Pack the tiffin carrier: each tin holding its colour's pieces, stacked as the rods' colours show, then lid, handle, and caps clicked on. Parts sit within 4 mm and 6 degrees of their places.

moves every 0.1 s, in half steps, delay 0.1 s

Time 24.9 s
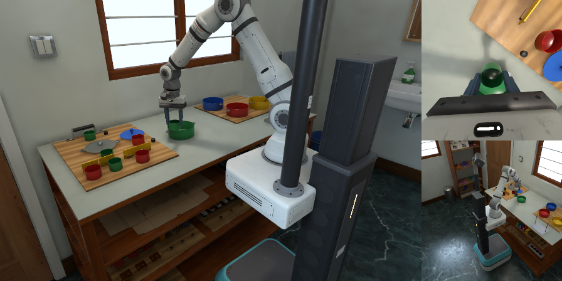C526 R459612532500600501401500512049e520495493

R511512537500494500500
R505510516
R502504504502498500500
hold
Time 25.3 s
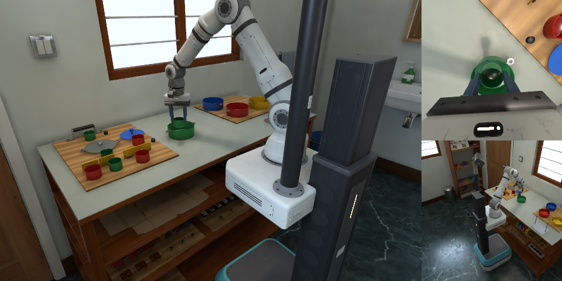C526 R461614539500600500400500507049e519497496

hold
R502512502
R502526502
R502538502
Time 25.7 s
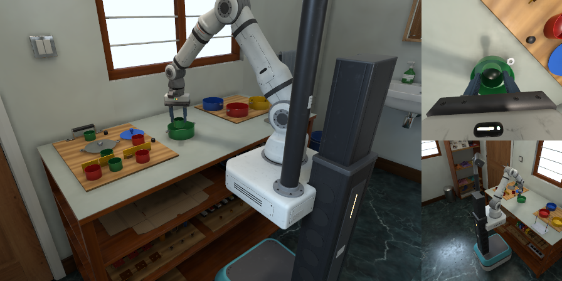C526 R461615539500600501400500507049e519497496

R500544500
R500544500
R500542498
R500532500
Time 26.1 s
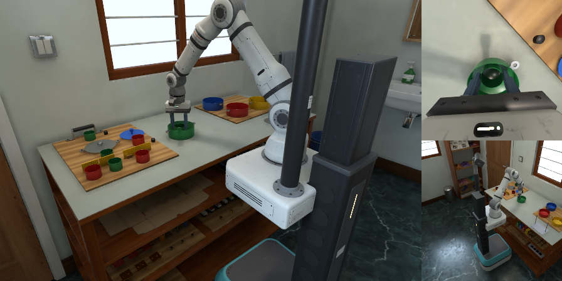C526 R461625540500600501400500507049e514502500

R502522500
R500510500
hold
hold
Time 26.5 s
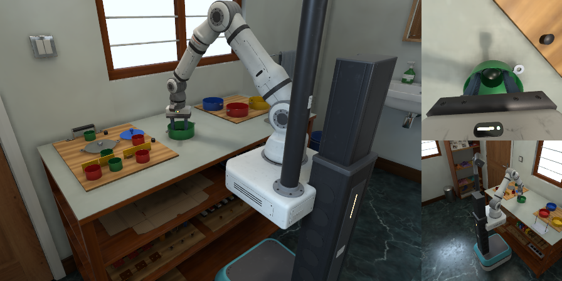C526 R462629540500600501400500507049e513503501

hold
R502500500500500500510
R502500500500500500507
hold
hold
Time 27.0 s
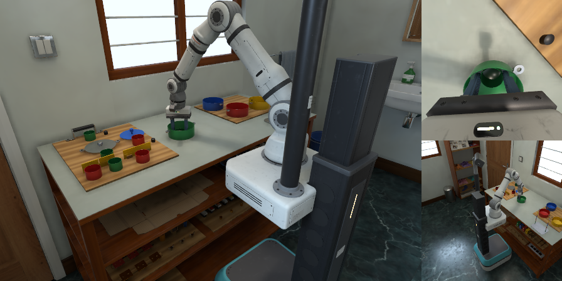C526 R462629540500600501400500507054e513503501

R500490500
R500470500
R496452500
R492446499502498500500
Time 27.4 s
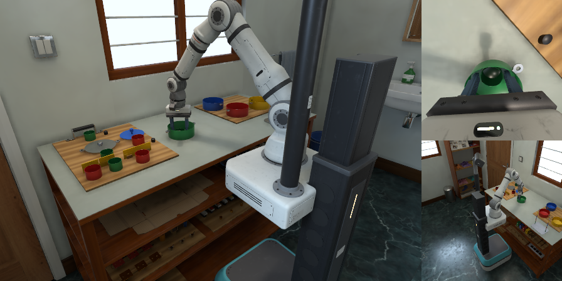C526 R462627540500600501400500507056e514502500

R474452498504492500512
R446464498508480501500
R416476498514470499500
R392482496518462501500
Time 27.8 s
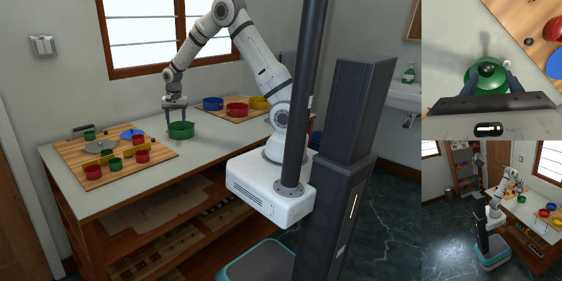C526 R456617539499600504400499500067e515499496

R380484495520458503500
R376488495520456505500
R374492497520456505500
R372494495520456507500
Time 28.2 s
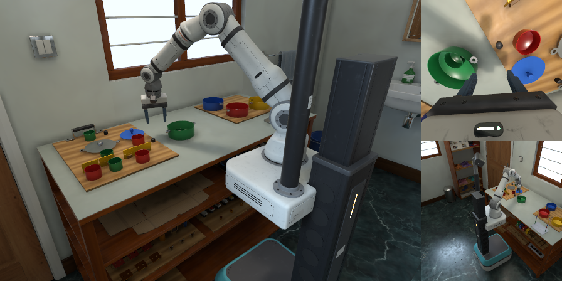C526 R428613538493598518406500467068e501508492

R372496495519456509500
R372496493517456513500
R372498495515456513500
R370500492515458515500
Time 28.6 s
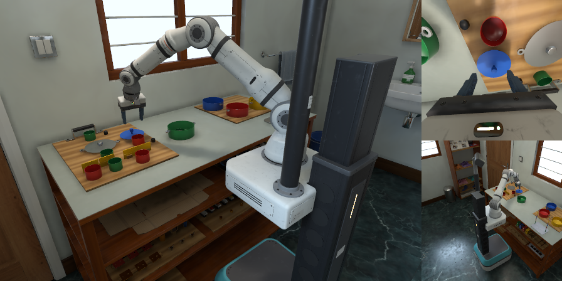C526 R405612537482595526419501442068e493516490

R370504492515458517500
R368506490515456517500
R374508491513456517500
R384514492509460519500
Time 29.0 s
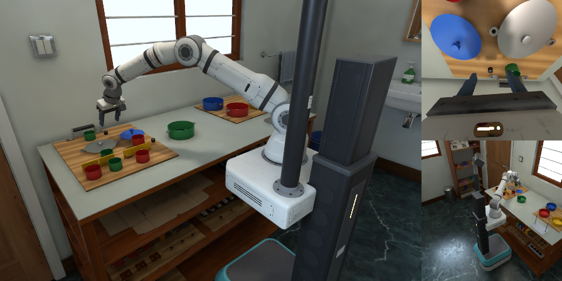C526 R377612535464589528440501420068e482532490

R406518493507468517500
R436520495505478512500
R464516497504488506500
R486508501
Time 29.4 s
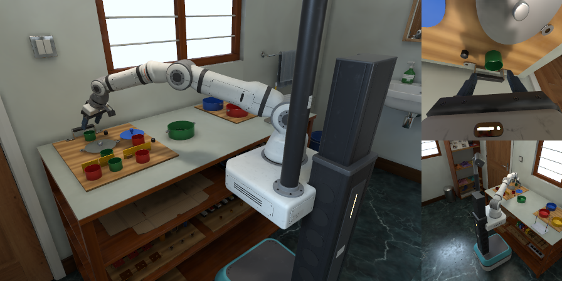C526 R357616532449583522462501408068e474555491

hold
hold
hold
hold
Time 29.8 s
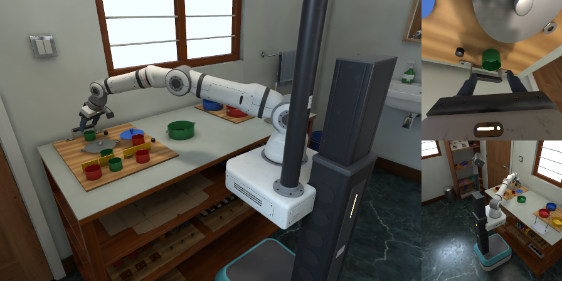C526 R356617533448583522463501407068e474556491

R502512500
R502526498498500502500
R500538498
R500538500
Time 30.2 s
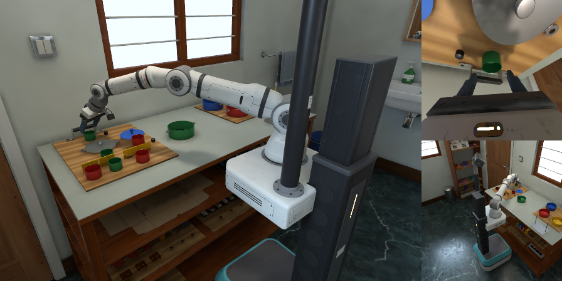C526 R356620533448582522463500407068e474556491

R500532500
R502522500
R500512500
hold
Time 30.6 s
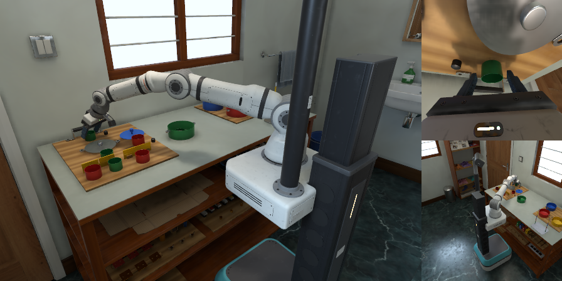C526 R356626533447582521463500407068e473559492

hold
R502498500500500500473
hold
hold
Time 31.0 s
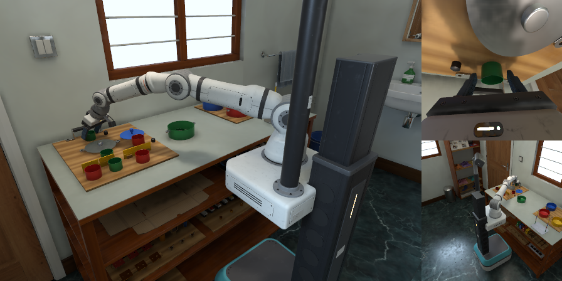C526 R356627533447582521463500407068e473559492

hold
R500500498
hold
hold
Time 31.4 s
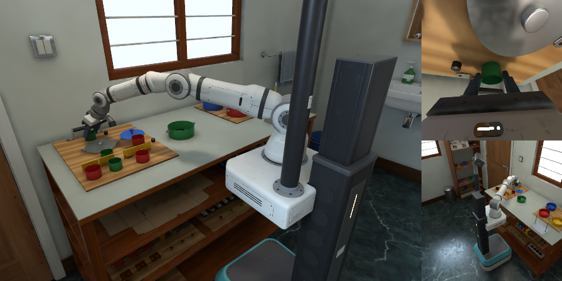C526 R356627532447582521462500407049e473559492

R500500500
R500500500500500500490
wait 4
R508482503500502500500
R520462505500508500500
R549444514500518500500
R581444520500528500500
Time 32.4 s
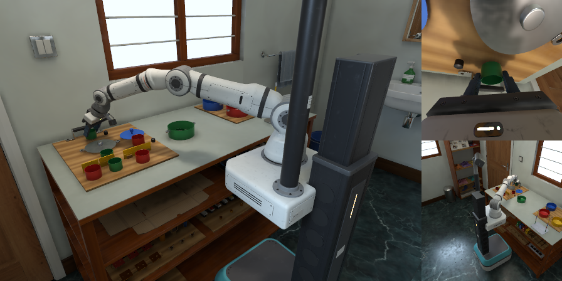C526 R358623533448582522460500408049e474554492

R604450526500534500500
R618460527500538498500
R624472529500542498500
R626478531500544498500
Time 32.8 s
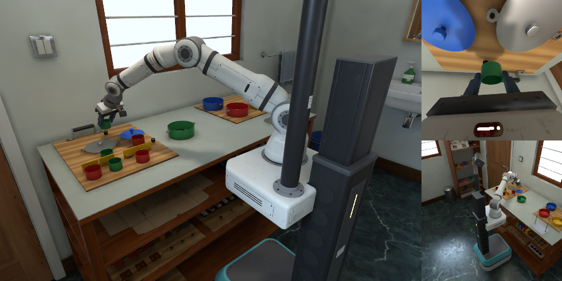C526 R378613538454582534440499420049e485528490

R628482531500544498500
R628486531500544498500
R628490531500544498500
R628492531500544500500
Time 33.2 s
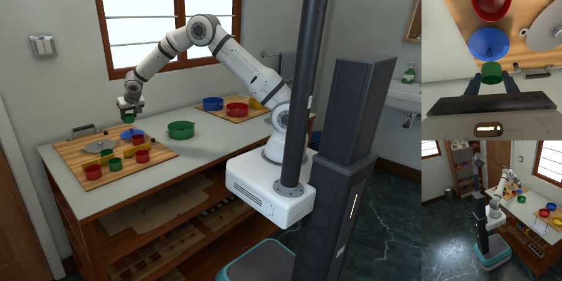C526 R404609545467582546418499442049e497512489

R630496530500546500500
R630498530500546498500
R628502529500544498500
R628506529500544498500
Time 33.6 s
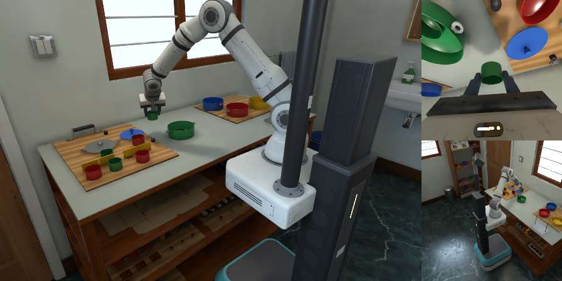C526 R432609551482582554404499471049e507502489

R620512527500542500500
R607516524500536500500
R577520518500526498500
R549520510500518498500
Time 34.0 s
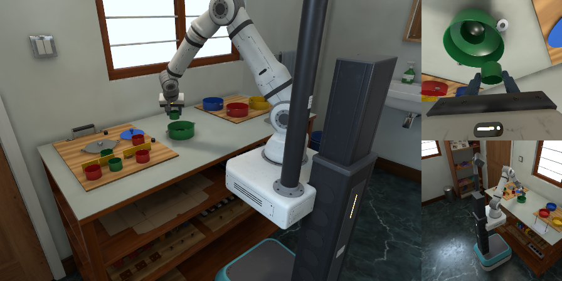C526 R457611557498583556400498499049e515497491

R524514504
hold
hold
R498500500
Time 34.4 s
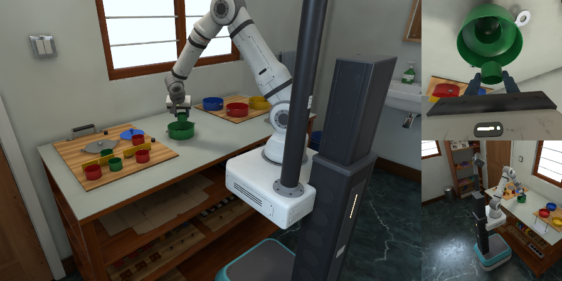C526 R463614558503583556400499507049e515498492

hold
hold
R500512500
R498526500
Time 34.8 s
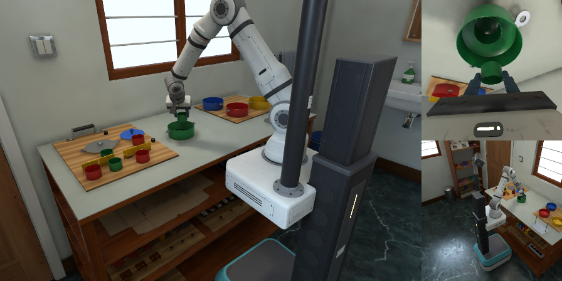C526 R463615558503583556400499507049e515498492

R498538500
R500544500
R502546498
R500542500
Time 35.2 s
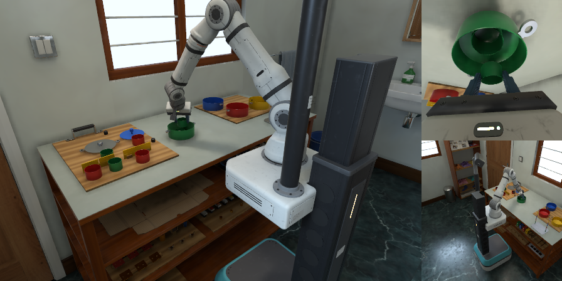C526 R463623558503583556400499507049e511501494

R500532500
R500522500
R500510500
hold
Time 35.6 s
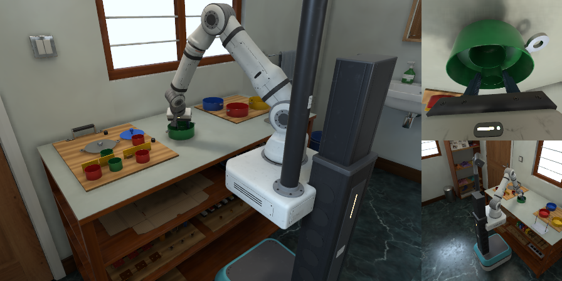C526 R463629558503583556400499507049e508505497

hold
R502500498
R502498496
hold
R500500500500502500510
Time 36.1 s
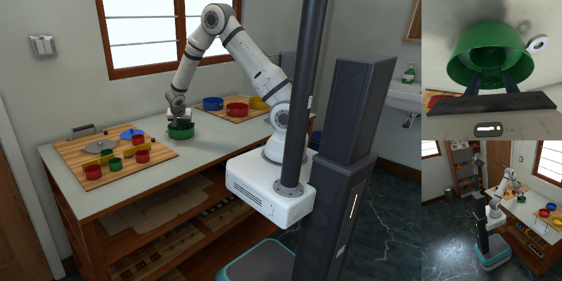C526 R463629558503583556400499507049e508505497

R500500500500502500506
R500500500
R500500500
R500496500
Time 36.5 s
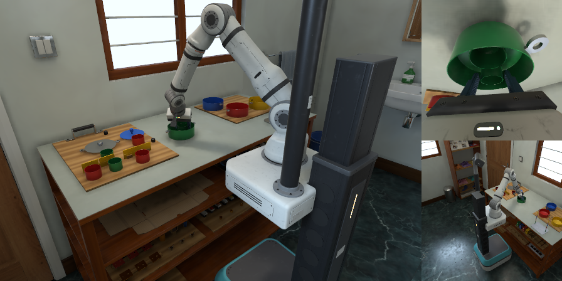C526 R463629558504583556400499508055e507505497

R500478500
R500458500
R494448496500498500500
R485450485496494500513
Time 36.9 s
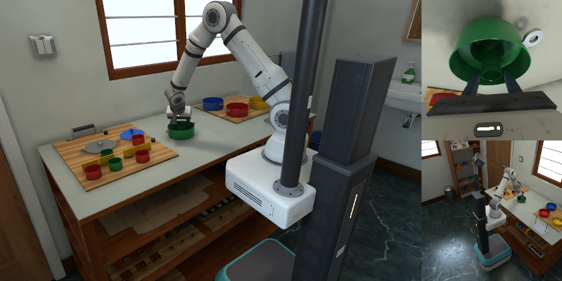C526 R463625558504583556400499508055e509503495

R463460463492488501500
R440472439486484501500
R420480420480478499500
R408484409478474498500
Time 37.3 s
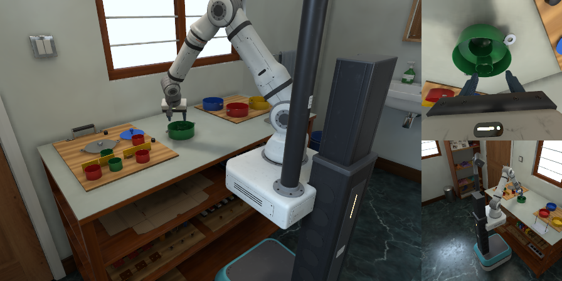C526 R456616550499586552400499500067e512499490

R405490403478472498500
R403494401476470496500
R403496401476470494500
R405498403476470494500
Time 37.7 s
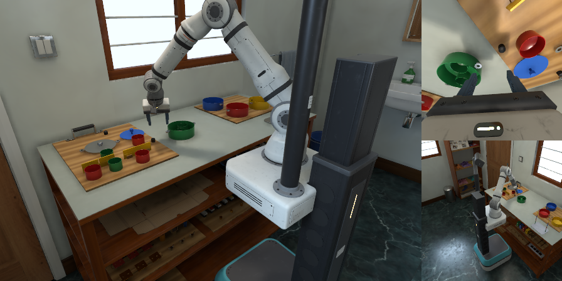C526 R436613530492593536402500480068e507500483

R407500401476472494500
R407502401478472492500
R407506401479472490500
R409510403479470490500
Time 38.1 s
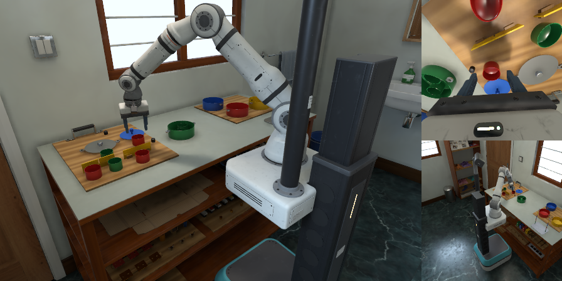C526 R416613509492598519408500460068e497507478

R414514410481472491500
R424518418483476491500
R444522440488482493500
R467524463492490495500
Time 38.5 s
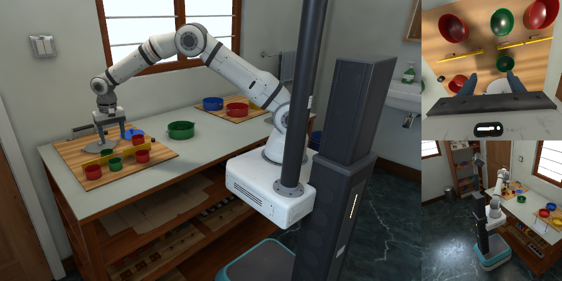C526 R398616489497600504418500443068e484522474

R485514485496496498500
hold
R500500500
hold
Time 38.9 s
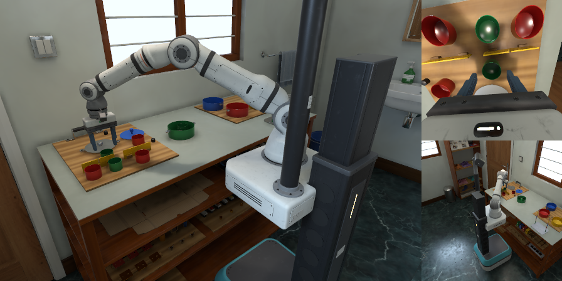C526 R393619484500600501421500438068e480528472

R500502500
R500520500
R500536500
R502542500
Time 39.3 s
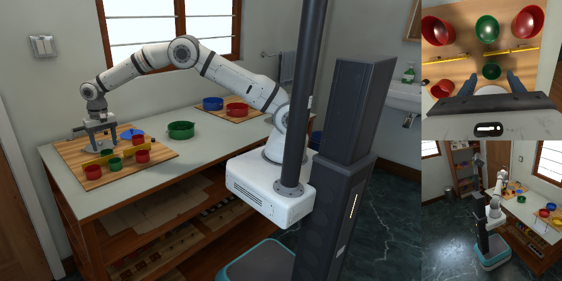C526 R394622484499600501421500439068e479530472

R500532500500500502500
R500518500
R500506500
hold
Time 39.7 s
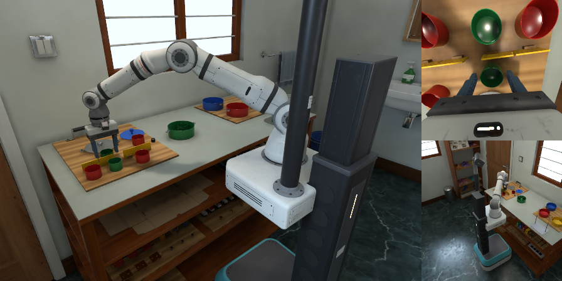C526 R393627484499600501421500439068e478531473

R502500500500500500473
hold
hold
hold
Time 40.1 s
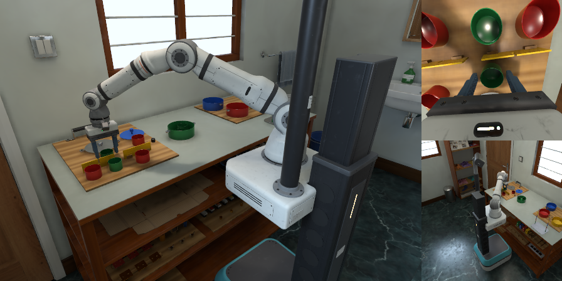C526 R394628484499600501421499439061e478531473

hold
hold
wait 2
R500478500
R500458500
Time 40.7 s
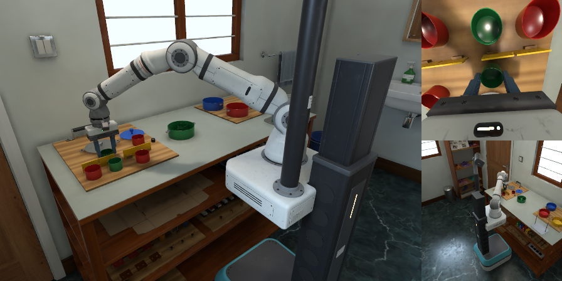C526 R394628484499600501421499439049e478531473

R500440500
R504436504500498500500
R518446521500492500500
R537462541500486500500
